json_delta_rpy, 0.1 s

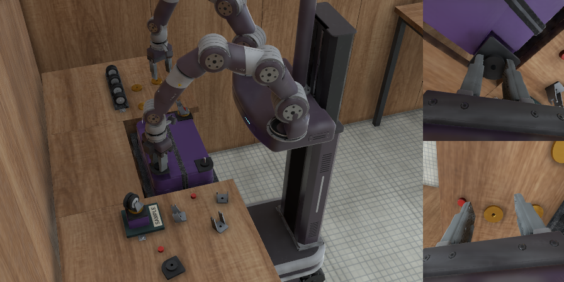R 350 -429 83, 0 1 -100, 91 41 0, 62. L 472 95 73, 0 0 -100, -51 86 -1, 31. Base. Camera 643 1355 1273, -20 -72 -66, -96 28 -1

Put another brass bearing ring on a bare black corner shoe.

{"right": {"position": {"x": 3.6, "y": -15.7, "z": -7.4}, "rotation": {"roll": 0.0, "pitch": 0.0, "yaw": 1.3}}, "left": {"grip": 0.00}}
